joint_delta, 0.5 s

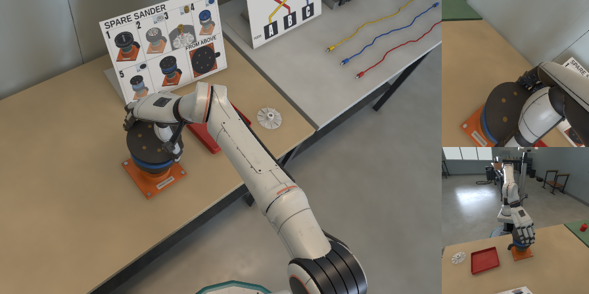R joints -13 7 95 9 56 -53, 620 227 193, -3 3 -100, 76 65 0, 136, tips 22 -18 172, 30 148 177, 5 144 178, -18 142 173, -38 136 151. Torso joints 364. Camera 96 302 1093, 45 -25 -86, -24 -96 15

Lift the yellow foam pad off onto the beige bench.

R545594380540741099492t498504501i499493502m500497500r500499500l499506497
